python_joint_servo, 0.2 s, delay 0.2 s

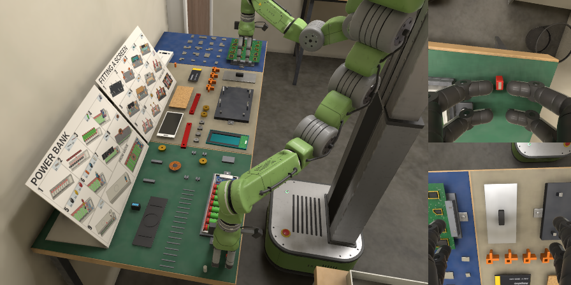R joints 21 -16 63 69 113 156 3, 447 -334 138, 0 0 -100, 0 100 0, 126, tips 18 -74 147, 18 74 147, -18 74 147, -18 -74 147. L joints 51 13 25 58 147 108 10, 401 591 10, 9 9 -99, -10 99 8, 14, tips 19 15 131, 18 -15 130, -18 -15 130, -18 15 131. Torso joints 757. Base. Camera 351 1053 899, 12 -71 -69, -98 -17 1
right.servo_j([0.359, -0.287, 1.099, 1.208, 1.974, 2.721, 0.045])
right.gripper.move(0.126)
right.move_thumb(0.018, -0.074, 0.147)
right.move_index(0.018, 0.074, 0.147)
right.move_middle(-0.018, 0.074, 0.147)
right.move_ring(-0.018, -0.074, 0.147)
left.servo_j([0.898, 0.219, 0.435, 1.019, 2.562, 1.877, 0.170])
left.gripper.move(0.014)
left.move_thumb(0.019, 0.015, 0.131)
left.move_index(0.018, -0.015, 0.130)
left.move_middle(-0.018, -0.015, 0.130)
left.move_ring(-0.018, 0.015, 0.131)
torso.move(0.757)
base.move(0.000, 0.000, 0.000)

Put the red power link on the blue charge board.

left.gripper.move(0.000)
left.move_thumb(0.019, 0.009, 0.131)
left.move_index(0.018, -0.007, 0.130)
left.move_middle(-0.018, -0.007, 0.130)
left.move_ring(-0.018, 0.007, 0.131)
